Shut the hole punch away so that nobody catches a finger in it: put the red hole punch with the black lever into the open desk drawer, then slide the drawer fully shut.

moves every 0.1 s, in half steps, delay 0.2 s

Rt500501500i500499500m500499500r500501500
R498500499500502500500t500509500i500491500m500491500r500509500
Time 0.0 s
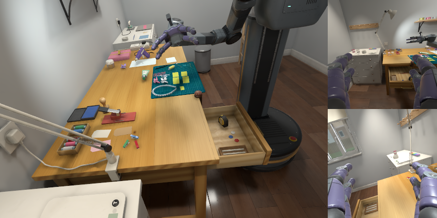C536 R506557437492507401404525509151t522413676i522587676m478587676r478413676e602584549 L671547358400507493494509599152t522588676i522412676m478412676r478588676e761584460

R494500498503504499500t500512500i500488500m500488500r500512500
R487502495506508496500t500511500i500489500m500489500r500511500
R477502492509514495500t500507499i500490499m500490499r500510499
R468504489511520494500t500505500i500489500m500489500r500511500
R459506483515524491500t500505500i500489500m500489500r500511500
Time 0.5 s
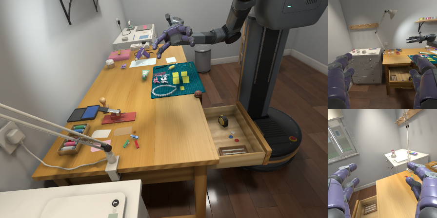C536 R504558437488510401405527515129t522426676i522574676m478574676r478426676e601583550 L671547358400507493494509599152t522588676i522412676m478412676r478588676e761584460

R456506481517526490500t500507500i500488500m500488500r500512500
R453506482517528490500t500508500i500489500m500489500r500511500e451462534
R453506482517530490500t500508500i500489500m500489500r500511500e446470520
R454506480519530491500t500508500i500488500m500488500r500512500e440480509
R454506480519530491500t500509500i500488500m500488500r500512500e434490496
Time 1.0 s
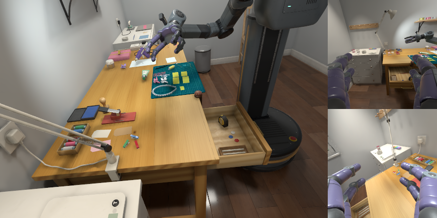C536 R491560432467526409414531540101t522436676i522556676m478556676r478444676e591576557 L670547358400507493494509599152t522588676i522412676m478412676r478588676e761584460

R452506480517530490500t500509500i500495500m500495500r500505500e431504479
R450510481517530490500t500509500i500496500m500496500r500504500e432520460
R450518481519530491500t500510500e429518457
R450528481519530491500t500503500i500493499m500493499r500507499e426506460
R451538482520530489500t500510499i500481497m500481497r500519497e428500461
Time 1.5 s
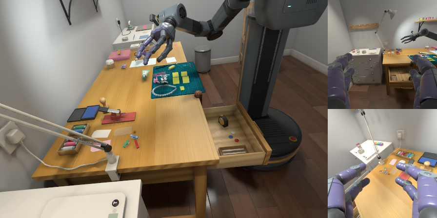C536 R477563427447544427432530567075t522450676i522545676m478545676r478455676e574575554 L670547358400507493493509599152t522588676i522412676m478412676r478588676e761584460

R452546480520530489500t500503500i500496500m500496500r500504500
R452554480519530491500i500506501m500506501r500494501e428488459
R452562480517530490500e428480461
R450564479518528488500
R451562477520528489500
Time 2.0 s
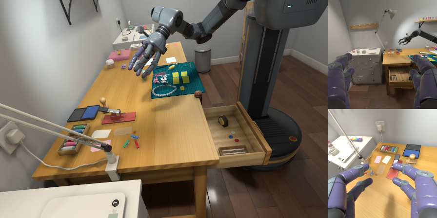C536 R463576423435560453456522587063t522457676i522539676m478539676r478461676e554575543 L670547358401507493493509599152t522588676i522412676m478412676r478588676e761584460

R451562477519530491500
R453562478517528490500e433470439
R454560480517528490500e423442446
R458552482517524492500e426430449
R465544485514520493500e440436453
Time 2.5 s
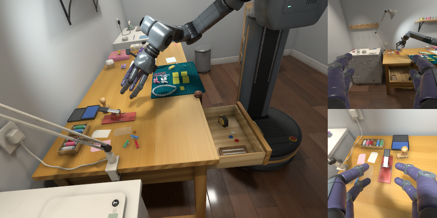C536 R449594418433572482484509598066t522457676i522543676m478543676r478457676e535570528 L670547358401507493493509599152t522588676i522412676m478412676r478588676e761584460

R476532490509514493500e458452465
R485518494504508495500e474466478
R493506497501504498500e488482488
R497502501
hold
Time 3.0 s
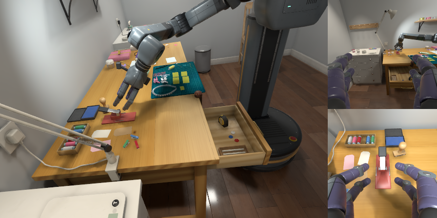C536 R441603415436576499499500600066t522457676i522543676m478543676r478457676e520554517 L670547358400507493493509599152t522588676i522412676m478412676r478588676e761584460

hold
R500500500t500501500i500499500m500499500r500501500
R494510499t500505500i500495500m500495500r500505500
R483522499
R468540499t500505500i500495500m500495500r500505500
R457554499t500505500i500495500m500495500r500505500e487484484
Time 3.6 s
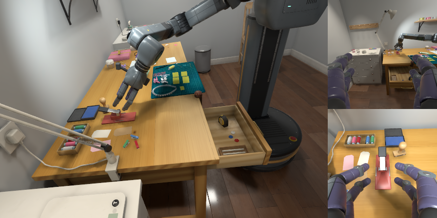C536 R441604415436577499499500600064t522459676i522541676m478541676r478459676e520554516 L671547358400507493494509599152t522588676i522412676m478412676r478588676e761584460

R458552502500500500500t500505500i500495500m500495500r500505500e482472481
R465540500t500505500i500495500m500495500r500505500e487480484
R478526500t500505500i500495500m500495500r500505500
R489514500t500505500i500495500m500495500r500505500
R496504500t500505500i500495500m500495500r500505500
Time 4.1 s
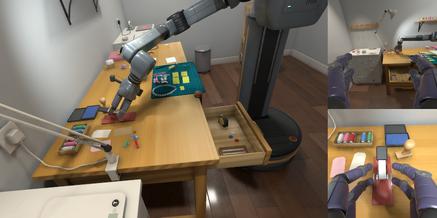C536 R430617415436577500499500600048t522467676i522534676m478534676r478466676e517550511 L670547358401507493493509599152t522588676i522412676m478412676r478588676e761584460

Rt500505500i500495500m500495500r500505500
Rt500505500i500495500m500495500r500505500
R500500500t500505500i500495500m500495500r500505500
Rt500505500i500495500m500495500r500505500
Rt500505500i500495500m500499500r500501500
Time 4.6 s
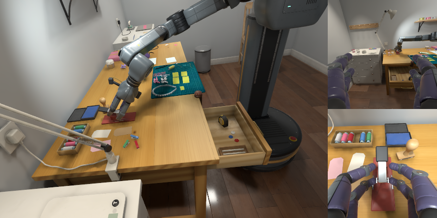C536 R429618415436577499499500600032t522475676i522526676m478526676r478474676e516550511 L670547358400507493494509599152t522588676i522412676m478412676r478588676e761584460

Rt500505500i500495500
Rt500505500i500495500
Rt500500499i500495500
Rt500509496i500487495m500485495r500514495
R500498500t500518492i500474488m500472489r500527489
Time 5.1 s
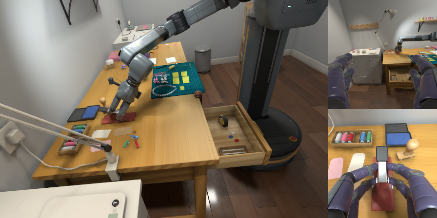C536 R429618415436577499499500600019t522482676i522520676m478525676r478475676e516550511 L670547358400507493494509599152t522588676i522412676m478412676r478588676e761584460

R502490501t500526488i500466482m500464483r500537483
R508476501
R522458500500498500500
R538444499500496500500i500466482
R560450497500494500500
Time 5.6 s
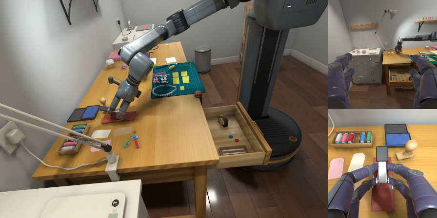C536 R429617415436577499499500600015t522483675i522518676m478523676r478478675e517550511 L670547358400507493494509599152t522588676i522412676m478412676r478588676e761584460

R580464495500490500500
R596480495501488498500
R606492495501486498500
R612498493501484498500
R612496493501484498500
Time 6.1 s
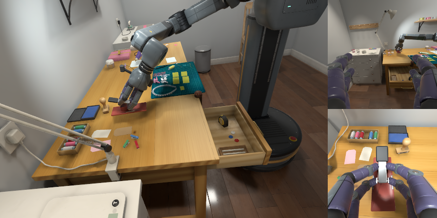C536 R448606414436577494491500600015t522483675i522518676m478523676r478478675e520551520 L670547358400507493494509599152t522588676i522412676m478412676r478588676e761584460

R612496493501484498500
R613498494501484498500
R614498492502486496500
R613498494502490496500
R613496494501498494500
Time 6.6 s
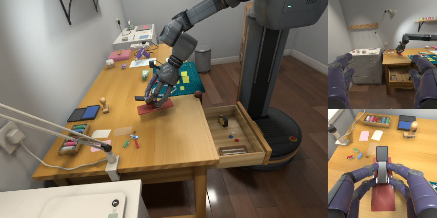C536 R478605412438577485476500597015t522483675i522518676m478523676r478478675e525553529 L670547358400507493494509599152t522588676i522412676m478412676r478588676e761584460

R612496493501504494500
R612496491501510492500
R612496491502514490500
R612494491503516493500
R612494493503516493500
